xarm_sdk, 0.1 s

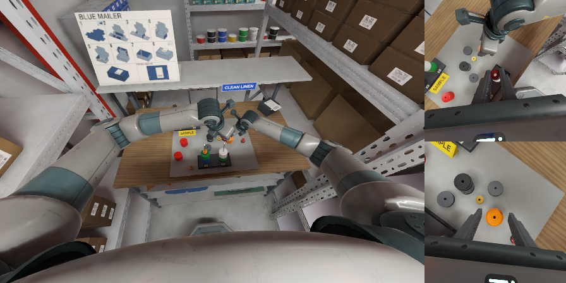R 691 -173 75, 37 21 -91, 50 -87 0, 66. L 544 -105 256, 30 -30 -91, -71 -70 0, 20. Base. Head -5 54. Camera 130 -8 799, 58 -5 -81, -9 -100 0
right.set_servo_cartesian([691.2, -172.7, 74.6, -179.9, -25.1, 29.7])
right.set_gripper_position(440)
left.set_servo_cartesian([544.2, -105.3, 255.6, 179.9, -25.1, -45.4])
left.set_gripper_position(136)
base.move(0.0, 0.0, 0.0)
head.move(-5.0, 54.0)

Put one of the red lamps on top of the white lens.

right.set_servo_cartesian([691.3, -172.8, 74.6, -179.9, -25.1, 29.7])
left.set_servo_cartesian([544.4, -106.3, 243.9, 179.9, -25.1, -45.4])
left.set_gripper_position(106)
base.move(0.0, -0.1, 0.0)
